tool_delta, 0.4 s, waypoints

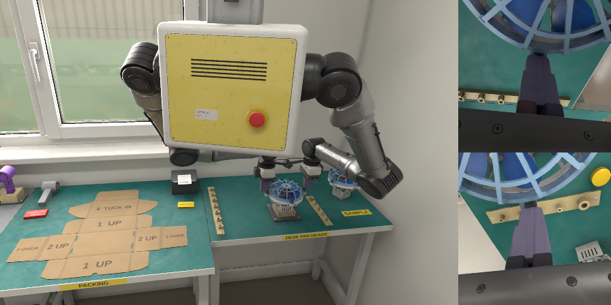R 347 647 1120, -1 100 1, -14 -1 99, 0. L 165 651 1093, 1 100 0, 12 0 -99, 0. Base. Camera 1540, 1 41 91, 100 -3 0

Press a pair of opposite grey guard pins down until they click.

R500495519501498500501 L498501516500499500501 B500500500
